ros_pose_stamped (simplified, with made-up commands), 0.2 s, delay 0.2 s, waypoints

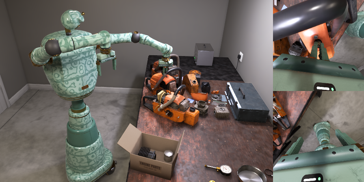R 411 10 1303, 0 0 -100, 0 -100 0, 110. L 439 587 1090, -1 0 -100, -72 -70 1, 8. Camera 1455 -810 1897, -60 63 -49, 72 69 -1
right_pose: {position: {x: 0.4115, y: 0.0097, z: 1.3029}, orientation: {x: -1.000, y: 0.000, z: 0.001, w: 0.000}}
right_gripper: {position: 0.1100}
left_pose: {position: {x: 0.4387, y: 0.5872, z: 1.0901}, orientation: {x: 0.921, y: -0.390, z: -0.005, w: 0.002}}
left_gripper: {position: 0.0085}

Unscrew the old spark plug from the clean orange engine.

right_pose: {position: {x: 0.4114, y: 0.0095, z: 1.3029}, orientation: {x: -1.000, y: 0.000, z: 0.001, w: 0.000}}
left_pose: {position: {x: 0.4379, y: 0.5879, z: 1.0893}, orientation: {x: 0.999, y: 0.045, z: -0.004, w: -0.004}}
left_gripper: {position: 0.0004}
